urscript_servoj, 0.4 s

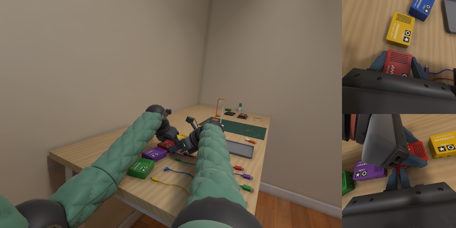R joints 53 -12 -20 40 57 -73 108, 995 227 21, 3 79 -62, 100 -5 -1, 10. L joints 39 -8 16 73 -6 -68 -18, 1057 274 22, 66 -3 -75, -6 -100 -1, 63. Torso joints 730. Camera 346 -148 360, 83 51 -23, 54 -83 9
servoj([0.9237, -0.2076, -0.3490, 0.6972, 1.0011, -1.2719, 1.8858]) # right
rq_move(233) # right
servoj([0.6794, -0.1417, 0.2844, 1.2700, -0.0969, -1.1930, -0.3092]) # left
rq_move(108) # left
set_torso([0.730])

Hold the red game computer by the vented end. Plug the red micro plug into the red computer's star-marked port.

servoj([0.9061, -0.1958, -0.3396, 0.7287, 1.0095, -1.2789, 1.8812]) # right
rq_move(255) # right
servoj([0.6777, -0.1527, 0.2866, 1.2747, -0.1069, -1.1952, -0.2860]) # left
rq_move(131) # left
